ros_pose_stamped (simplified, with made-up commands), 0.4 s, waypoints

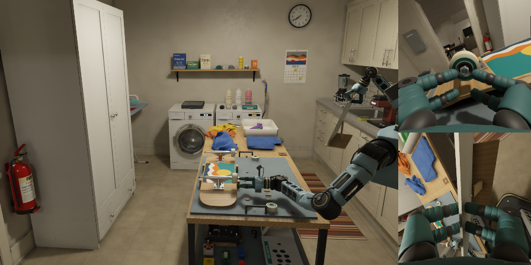R 483 -418 410, 42 13 -90, -86 -27 -44, 0, tips 19 -7 107, 19 5 107, -19 6 107, -19 -7 108. L 600 472 89, 71 71 0, 65 -65 -38, 19, tips 19 17 109, 19 -17 109, -19 -17 109, -19 18 109. Base. Camera -370 1493 738, 75 -60 -26, -63 -78 -1
right_pose: {position: {x: 0.4834, y: -0.4179, z: 0.4103}, orientation: {x: -0.785, y: 0.578, z: -0.133, w: 0.180}}
right_gripper: {position: 0.0000}
right_thumb: {thumb_x: 0.0186, thumb_y: -0.0073, thumb_z: 0.1071}
right_index: {index_x: 0.0186, index_y: 0.0055, index_z: 0.1074}
right_middle: {middle_x: -0.0186, middle_y: 0.0057, middle_z: 0.1073}
right_ring: {ring_x: -0.0186, ring_y: -0.0069, ring_z: 0.1078}
left_pose: {position: {x: 0.6001, y: 0.4723, z: 0.0888}, orientation: {x: -0.694, y: -0.139, z: -0.587, w: 0.393}}
left_gripper: {position: 0.0186}
left_thumb: {thumb_x: 0.0186, thumb_y: 0.0174, thumb_z: 0.1090}
left_index: {index_x: 0.0186, index_y: -0.0174, index_z: 0.1089}
left_middle: {middle_x: -0.0186, middle_y: -0.0170, middle_z: 0.1088}
left_ring: {ring_x: -0.0186, ring_y: 0.0175, ring_z: 0.1091}
base: {forward: 0.0000, left: 0.0000, turn_left: 0.000}

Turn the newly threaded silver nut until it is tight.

right_pose: {position: {x: 0.4829, y: -0.4176, z: 0.4114}, orientation: {x: -0.786, y: 0.577, z: -0.134, w: 0.178}}
right_thumb: {thumb_x: 0.0186, thumb_y: 0.0017, thumb_z: 0.0991}
right_index: {index_x: 0.0186, index_y: -0.0075, index_z: 0.0966}
right_middle: {middle_x: -0.0186, middle_y: -0.0083, middle_z: 0.0954}
right_ring: {ring_x: -0.0186, ring_y: 0.0091, ring_z: 0.0903}
left_pose: {position: {x: 0.5999, y: 0.4726, z: 0.0887}, orientation: {x: -0.693, y: -0.139, z: -0.588, w: 0.394}}
left_gripper: {position: 0.0085}
left_thumb: {thumb_x: 0.0186, thumb_y: 0.0124, thumb_z: 0.1090}
left_index: {index_x: 0.0186, index_y: -0.0124, index_z: 0.1089}
left_middle: {middle_x: -0.0186, middle_y: -0.0121, middle_z: 0.1088}
left_ring: {ring_x: -0.0186, ring_y: 0.0125, ring_z: 0.1091}
base: {forward: 0.0000, left: 0.0000, turn_left: -0.001}
